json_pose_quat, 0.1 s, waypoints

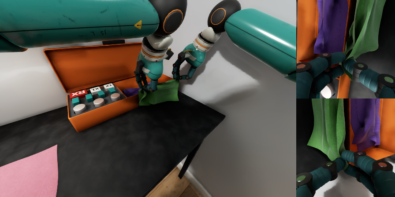R 580 -268 116, 44 18 -88, 82 33 47, 0, tips 0 -8 144, 12 2 146, -12 4 144. L 519 -96 120, 51 4 -86, -79 -37 -49, 0, tips 0 6 143, 12 -9 145, -12 -8 146. Base. Head -15 35. Camera 193 -23 295, 79 -21 -57, -26 -97 0
{"right": {"position": [0.580, -0.268, 0.116], "rotation": [0.136, 0.544, 0.803, 0.203], "gripper": 0.000, "thumb": [0.000, -0.008, 0.144], "index": [0.012, 0.002, 0.146], "middle": [-0.012, 0.004, 0.144]}, "left": {"position": [0.519, -0.096, 0.120], "rotation": [0.163, -0.802, 0.535, -0.210], "gripper": 0.000, "thumb": [0.000, 0.006, 0.143], "index": [0.012, -0.009, 0.145], "middle": [-0.012, -0.008, 0.146]}, "base": [0.000, 0.000, 0.000], "head": [-0.260, 0.612]}

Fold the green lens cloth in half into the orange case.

{"right": {"position": [0.597, -0.262, 0.117], "rotation": [0.139, 0.544, 0.802, 0.204], "thumb": [0.000, 0.004, 0.138], "index": [0.012, -0.009, 0.140], "middle": [-0.012, -0.001, 0.142]}, "left": {"position": [0.535, -0.090, 0.120], "rotation": [0.163, -0.801, 0.536, -0.211], "thumb": [0.000, -0.004, 0.138], "index": [0.012, -0.002, 0.142], "middle": [-0.012, 0.003, 0.141]}, "head": [-0.253, 0.608]}
